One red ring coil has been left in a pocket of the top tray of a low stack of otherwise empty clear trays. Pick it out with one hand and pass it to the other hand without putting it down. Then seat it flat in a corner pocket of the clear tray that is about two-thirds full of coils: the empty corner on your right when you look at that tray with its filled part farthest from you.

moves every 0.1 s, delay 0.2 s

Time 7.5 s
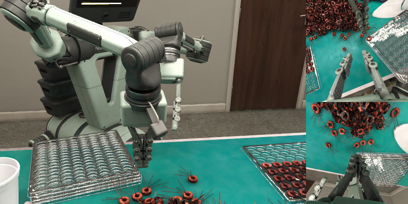C521 R494582380498597524400500492000e428506414 L506574408495585447400500510034e542548515

R519497514500508500500e504502500
R517499514e506501500
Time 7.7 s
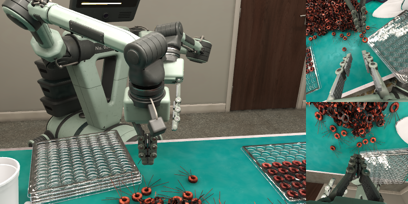C521 R497581381501597524400500504000e428506415 L506574408495585447400500510034e542548515

R513500511500501500500e506500501
R507500506
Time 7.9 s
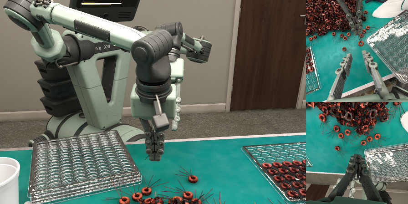C521 R501580384502597524400500509000e430507415 L506574408495585447400500510034e542548515

R502500502
hold
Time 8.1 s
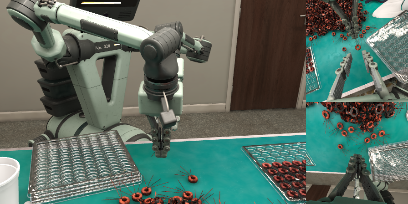C521 R504580386502597524400500509000e431507415 L506574408495585447400500510034e542548515

hold
L499504494502500502500
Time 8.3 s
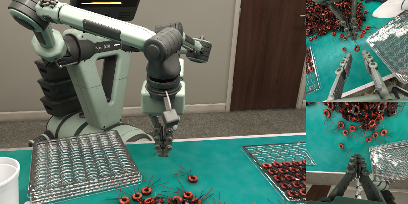C521 R504580386502597524400500509000e431507415 L506574408495585447400500510034e542548515

L498508487504501503500
L498511483504502503500
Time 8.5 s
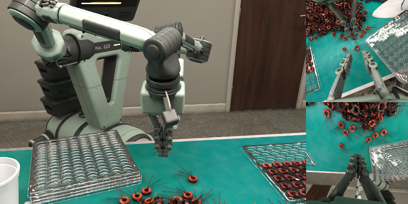C521 R504580386502597524400500509000e431507415 L506574408495585447400500510034e541548514

L498512482504502503500
L498509486
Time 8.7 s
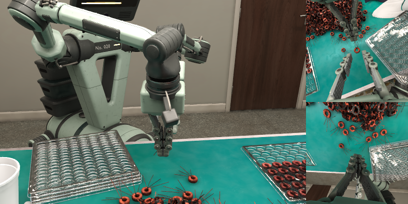C521 R504580386502597524400500509000e431507415 L505576404492586450401497511034e537548510

L499505492
L500502497
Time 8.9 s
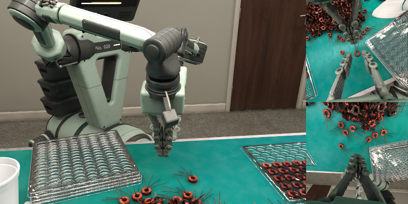C521 R504580386502597524400500509000e431507415 L505579400489588453401494512034e534548507

hold
R500500500
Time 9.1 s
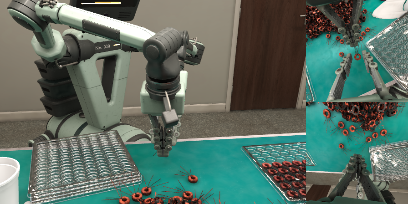C521 R504580386502597524400500509000e431507415 L505580399489588453401494512034e533548507

L500500500500500500484
hold
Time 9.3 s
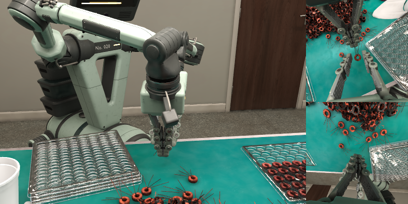C521 R504580386502597524400500509000e431507415 L505580399489588453401494512034e533548507

hold
hold
hold
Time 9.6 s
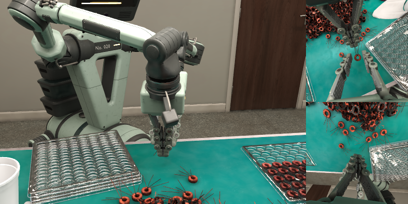C521 R504580386502597524400500509000e431507415 L505580399489588453401494512034e533548507

hold
hold
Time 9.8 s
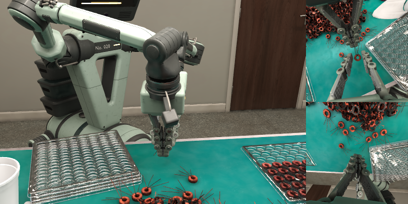C521 R504580386502597524400500509000e431507415 L505580399489588453401494512023e533548507

hold
R500500500500500500510 L500500500500500500493
L500500500500500500504
hold
